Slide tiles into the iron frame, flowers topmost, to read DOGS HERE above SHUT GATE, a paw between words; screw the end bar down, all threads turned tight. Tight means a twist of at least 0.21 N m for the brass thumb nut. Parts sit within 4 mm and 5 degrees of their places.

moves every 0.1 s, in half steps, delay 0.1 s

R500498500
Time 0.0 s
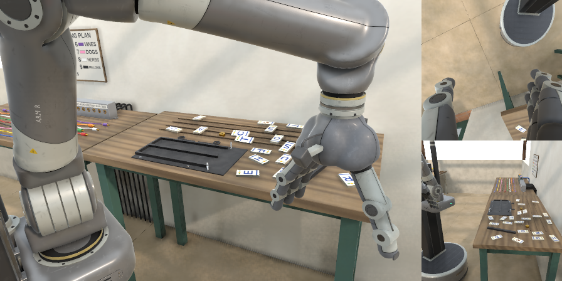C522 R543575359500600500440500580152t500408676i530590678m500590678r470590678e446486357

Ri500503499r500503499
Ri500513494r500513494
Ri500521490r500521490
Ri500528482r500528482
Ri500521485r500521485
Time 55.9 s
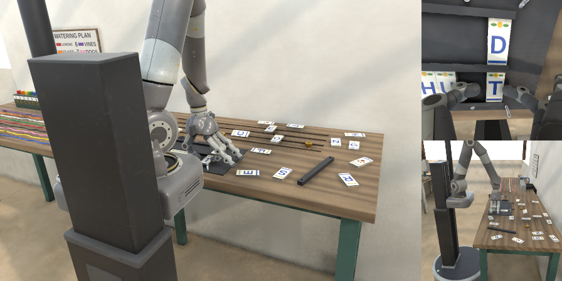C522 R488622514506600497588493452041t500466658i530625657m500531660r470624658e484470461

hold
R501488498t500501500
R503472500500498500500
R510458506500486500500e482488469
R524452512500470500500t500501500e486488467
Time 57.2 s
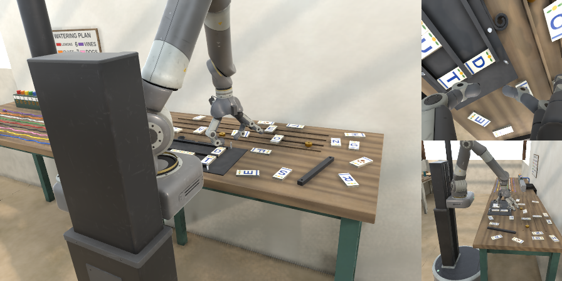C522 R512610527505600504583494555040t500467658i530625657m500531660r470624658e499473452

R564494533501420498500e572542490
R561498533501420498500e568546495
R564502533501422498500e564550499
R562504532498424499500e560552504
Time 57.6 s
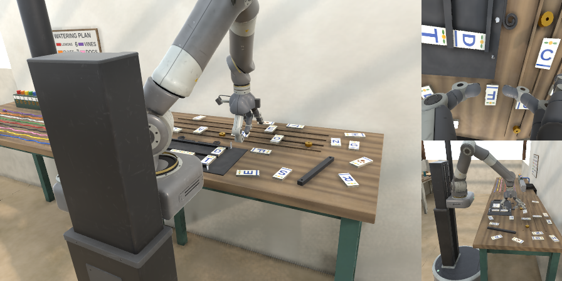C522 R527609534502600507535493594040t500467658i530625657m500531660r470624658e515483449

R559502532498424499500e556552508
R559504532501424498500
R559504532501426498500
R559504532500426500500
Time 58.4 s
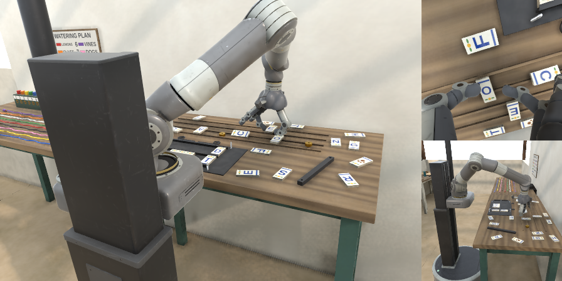C522 R553612548494600505427493568040t500467658i530625657m500531660r470624658e536507455

R521518513501472498500
R507510504500490497500
hold
R499500502500500500500
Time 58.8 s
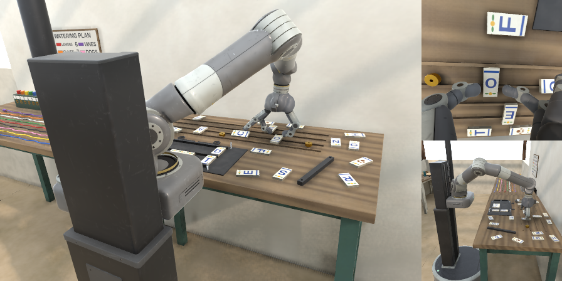C522 R560616551494600503412493547040t500467658i530625657m500531660r470624658e539513460

R498498499
hold
hold
R500508500
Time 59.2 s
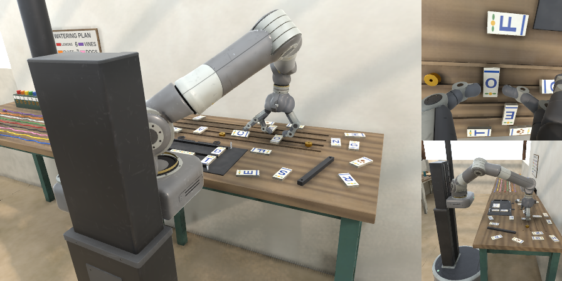C522 R560616551494600503412493547040t500467658i530625657m500531660r470624658e539513460

R500518500
R500522500
R500520500
R501512498
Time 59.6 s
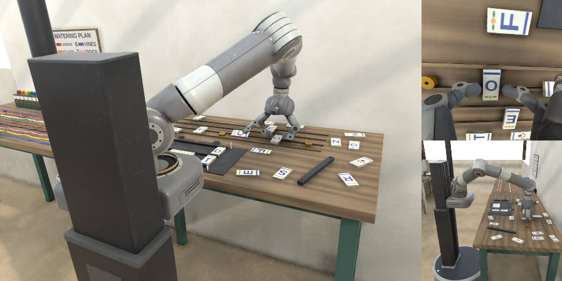C522 R560620551494600503412493547040t500467658i530625657m500531660r470624658e540515460

hold
R500496500
hold
hold
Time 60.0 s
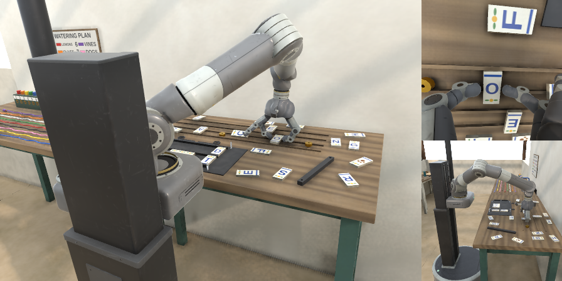C522 R560622551494600503412493547040t500467658i530625657m500531660r470624658e540515461

hold
Rt500505500m500495500
hold
Rt500505500m500495500
Rt500504500m500495500
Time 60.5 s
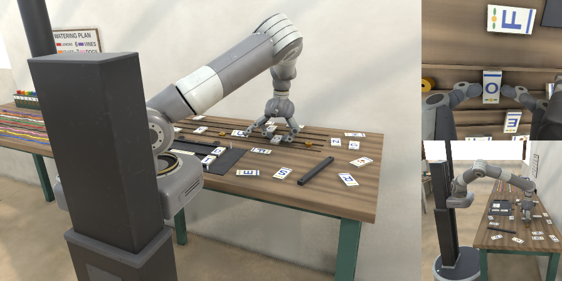C522 R560621551494600503412493547033t500470658i530625657m500527660r470624658e540515461

Rm500495500
Rt500503500m500499500
Rt500499499i500499501m500498499r500500499
Rt500501498i500493506m500495497r500497503
R500494500r500494505
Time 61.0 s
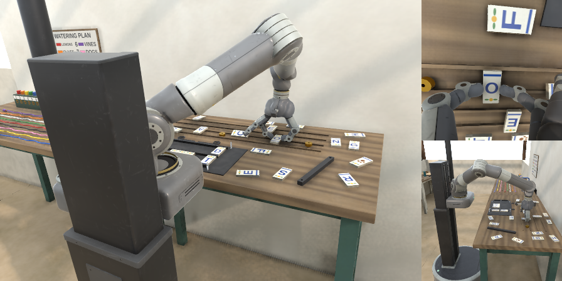C522 R560621551494600503412493547029t500472658i530624657m500525660r470623659e540515461

R500484500t500503498i500493506m500494498r500494505
R495470496t500503499i500492506r500494505
R484454491t500504499i500492506r500493505
R460450479503500503500i500492506m500495499r500494505e489466467
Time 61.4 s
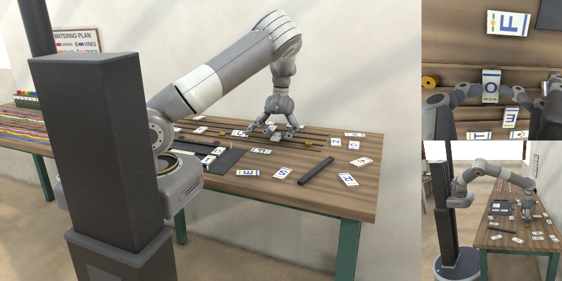C522 R559617551494600503412493547027t500472658i530615665m500522659r470616665e539513460

R430460464503500505500i500492505r500495504e489462448
R408474451502500507500i500492505m500494498r500494504e484460442
R392484445503500508500e481460439
R387494441503500508500t500505498i500493504r500498501e481466439
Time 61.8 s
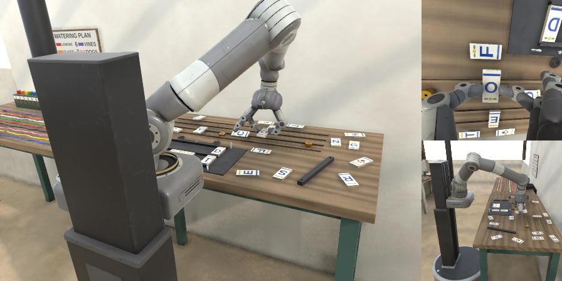C522 R542610542490599506412489547027t500472658i530606671m500523660r470608671e536504450

R387500441504500511500
R392510445504500511500
R404522450503502508500i500497501m500493497
R427534462502502507500
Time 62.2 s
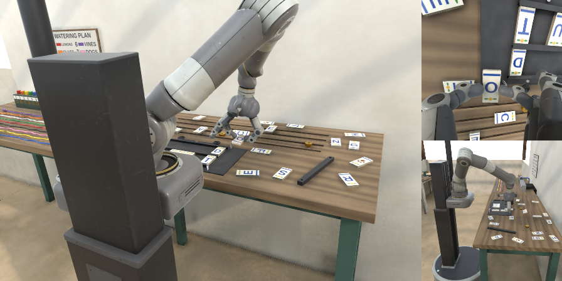C522 R518611530485598509413482547027t500473658i530600674m500523660r470603673e531497437

R457542476500500506500i500497501r500505497
R481540492i500496502
R493528499
R498512499
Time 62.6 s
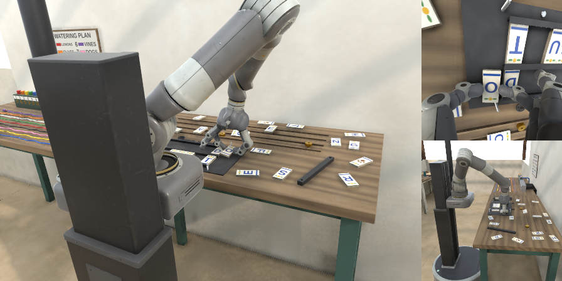C522 R509620526482598510414480547027t500473658i530596676m500523660r470606671e531497436

R501502498
hold
hold
hold
hold
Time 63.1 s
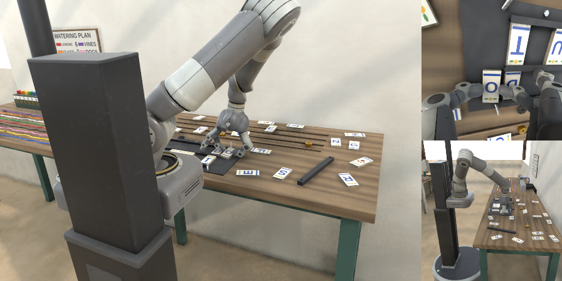C522 R509621526482598510414480547027t500473658i530595676m500523660r470608670e532498437

R499500502t500502499m500496498
Rt500499500m500499500
R496498502t500498500m500502500e506508500
R492498503t500497500m500503500e506508502
R485498508t500496500m500505500e501502511
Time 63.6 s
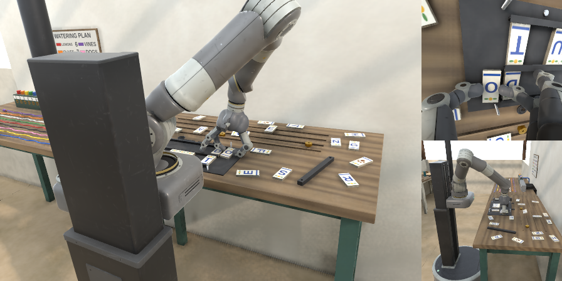C522 R509621526482598510414480547027t500472658i530595676m500523661r470608670e532499437

R476498513t500494500i500506497m500507500r500505497e499498520
R463498519t500495501i500514493r500511492
R458498522i500526484
R463498519r500507495
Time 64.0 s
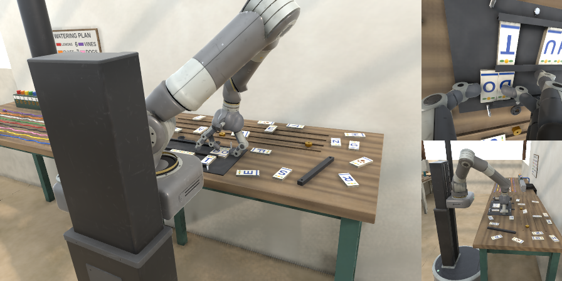C522 R504621529482598510414480547039t500467658i530600674m500529661r470611669e532499441

R476500513t500499500i500515488r500505495
R489500507i500505496r500506495
Ri500505496r500507494
hold
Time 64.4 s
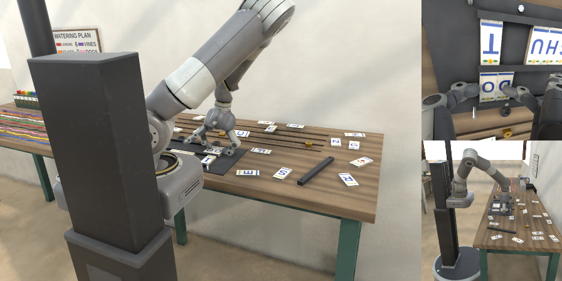C522 R498621532483598510414480547042t500466658i530619662m500531661r470619662e531498446

Ri500504496r500502498
hold
Rt500500501
R500496500r500503497
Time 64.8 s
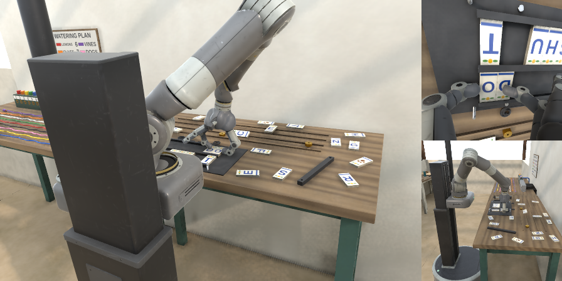C522 R498621532482598510414480547042t500466657i530623658m500531661r470623659e531498446

R500486500
R504472498500504500500t500501500
R522460493500520500500t500502500
R546458484500540500500
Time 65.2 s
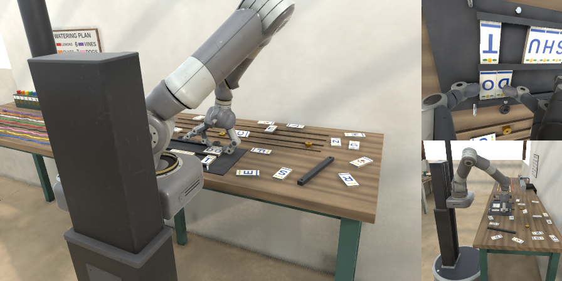C522 R498618532482598510415480548042t500466658i530624657m500531661r470622659e530496444

R576468475498568499500
R601480468497590497500e458460454
R612488464497602497500
R619490462496606499500
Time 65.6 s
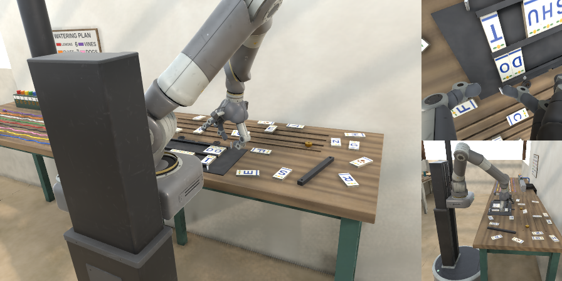C522 R514611527490598516448481583040t500467658i530624657m500531661r470622659e522488433

R618490464496604499500
R618490466496604499500e470478514
R618490464496606499500e483488520
R619492465497606500500
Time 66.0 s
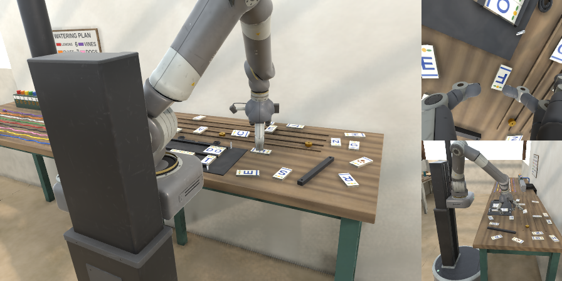C522 R541610518503599515525484595040t500467658i530624657m500531661r470622659e514481433

R619496465497606500500
R621500466496604502500
R619504468496604502500e534526534
R621506466497606503500e542536531
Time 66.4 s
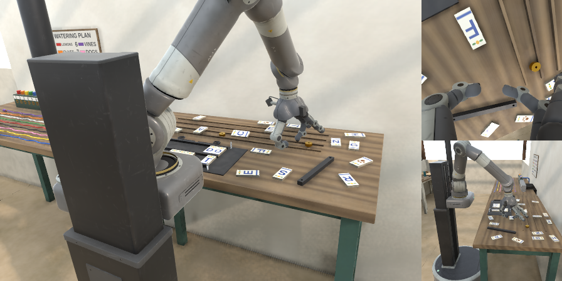C522 R568609510510599507588488546040t500467658i530624657m500531661r470622659e515482439

R620506463499606502500e547542532
R621506466499604502500e548550533
R621506466500604503500e552558534
R618510466502602501500e554566533
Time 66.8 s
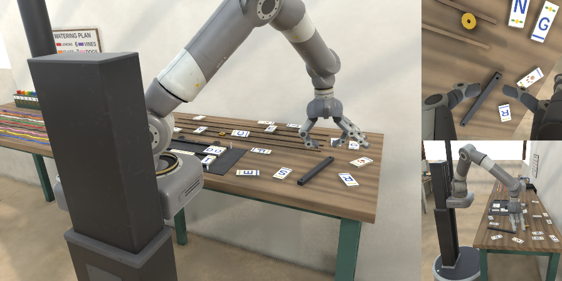C522 R595610501509600497594491467040t500467658i530624657m500531661r470622659e526492445

R601518471500586500500e550566527
R576526478500566500500
R543528489501540498500
R517524496500516497500
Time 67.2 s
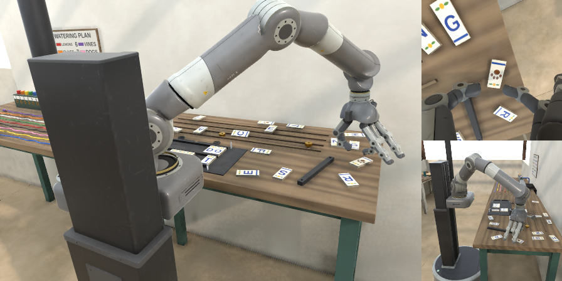C522 R617614494503600494553493415040t500467658i530624657m500531661r470622659e537506451

R506512500
hold
hold
hold
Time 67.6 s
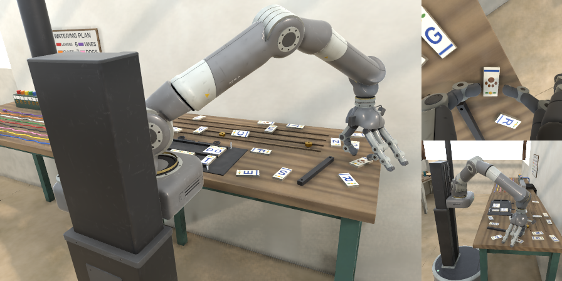C522 R619618494503600494546493412040t500467658i530624657m500531661r470622659e539510452

hold
hold
R500508500
R500518500
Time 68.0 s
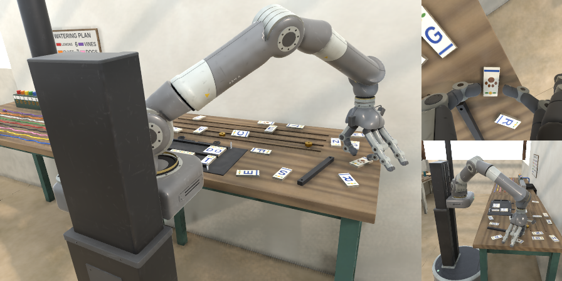C522 R619618494504600494547493412040t500467658i530624657m500531661r470622659e539509452

R499524502
R500520500
R500512500
hold
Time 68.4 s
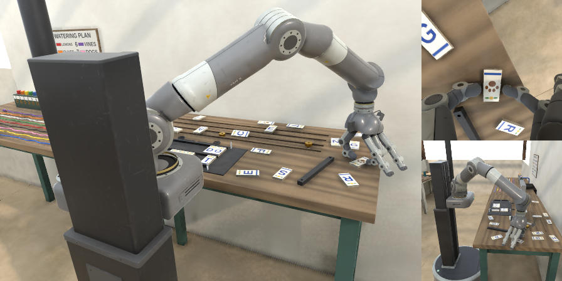C522 R619623494503600493547493412040t500467658i530624657m500531661r470622659e540512453

hold
hold
Rt500499500
hold
hold
Rt500505500m500494499r500502498
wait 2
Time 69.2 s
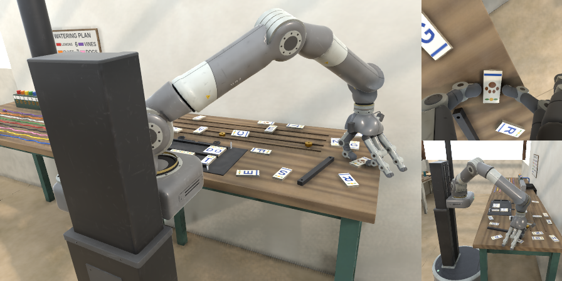C522 R619623494504600494547493412037t500469657i530624657m500529660r470622659e540512453

R500498500500500500500m500495500
Rt500502500m500495500
Rt500499500m500500501
Ri500499501m500498499
R500500500t500501499i500494505m500496498r500499501
R500494500i500493506r500496503
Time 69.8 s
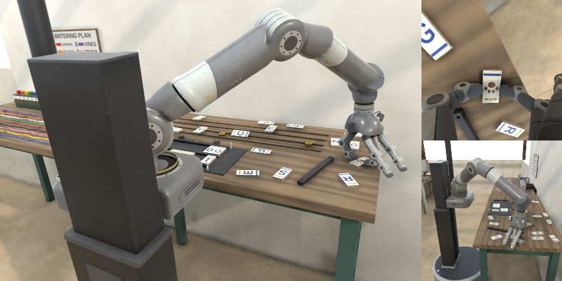C522 R619623494504600494547493412030t500471658i530624657m500524660r470621660e540512453

R500484500t500503499i500492506m500495498r500494504
R497468500500498500500t500503499i500492506r500494504
R492448501500492500500t500504499i500492506m500495499r500492506
R468442504500472500500i500492505r500492505
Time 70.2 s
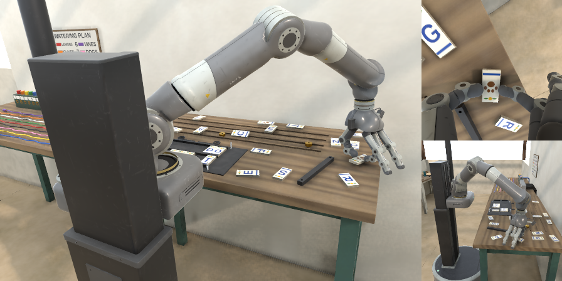C522 R619619494504600494548493413027t500472657i530615665m500522659r470615665e539510453

R435454508498444499500t500504499i500492505r500492505e459438471
R407470510497420497500t500505499i500492505m500494498r500492505e450430460
R389482510497402497500i500492505r500492505e443430459
R379488513497394497500i500492505r500492505e440434457
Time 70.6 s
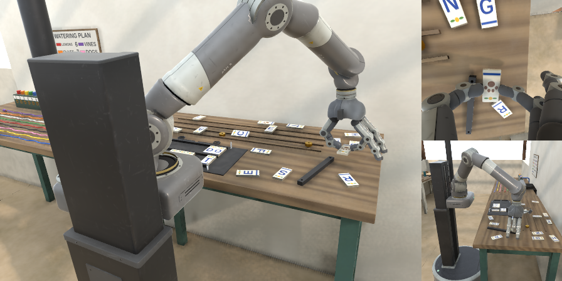C522 R603610496508600495584490446027t500473658i530605671m500523660r470606671e530497447

R376490513498392499500i500492504m500493497
R375490511498392499500
R376492510501392498500
R377494511503392500500t500504498i500497501r500499500e453470450
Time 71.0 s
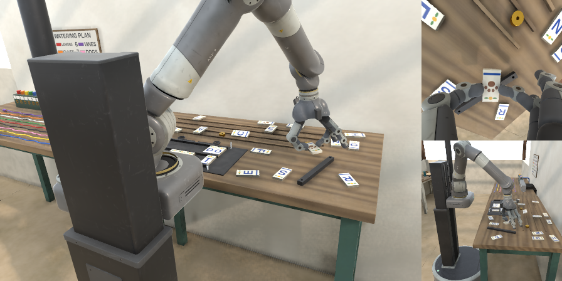C522 R576608499513599503595487527027t500473658i530597675m500523661r470599675e516483438

R377496511503392500500e466480447
R379498513503392500500e476490448
R379502513503390500500r500497501e492502448
R381506514503392503500e509514447
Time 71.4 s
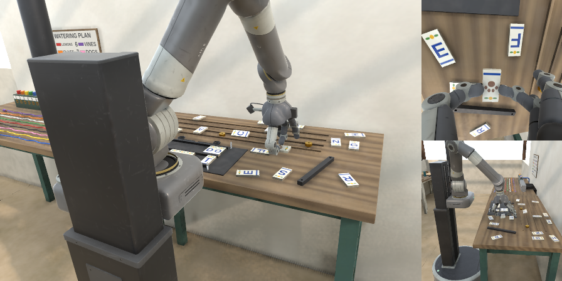C522 R548608502508599514542484589027t500473658i530595676m500523661r470598675e506477428

R381506514505392504500e526526448
R382506515505392504500e539534454
R382504515503392505500e552542470
R386508516503396505500e560546491
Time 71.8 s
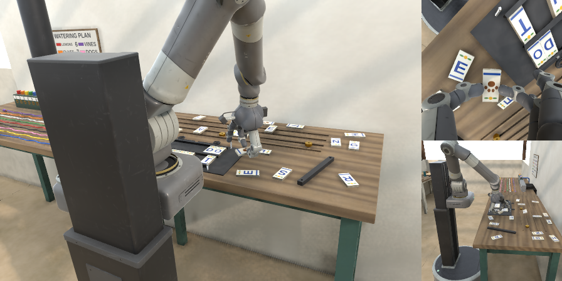C522 R521610505494598517461482590026t500473658i530595676m500523661r470595676e508480417

R398518515503408505500e562544513
R423528513502430504500e558540531
R455540506500460503500e545532536
R479538503500484503500e531522532
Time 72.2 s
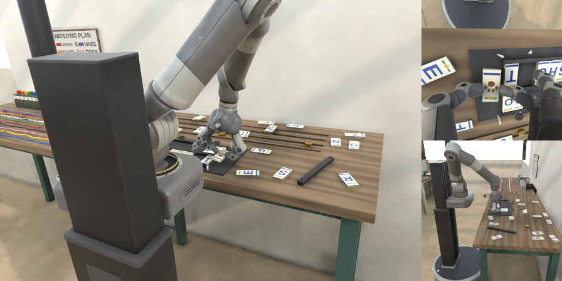C522 R501616508484598511416480550027t500473658i530595676m500523661r470595676e520488420

R494526500500496503500e518514518
R500512500
hold
R500498500500500500500
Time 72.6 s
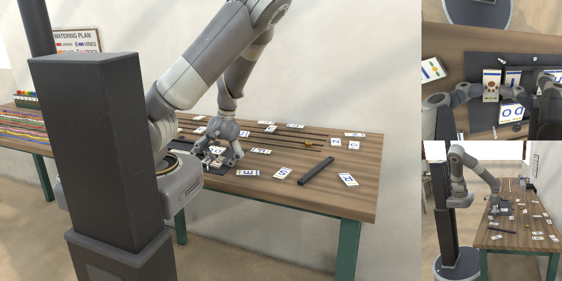C522 R499621508482598510414479546027t500473658i530595676m500523661r470595676e525491424

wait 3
Rt500502499m500496498
R499498502t500500499m500499500
R495498503t500498500m500502500
R492498503t500497500m500503500
R485498508t500495500m500505500
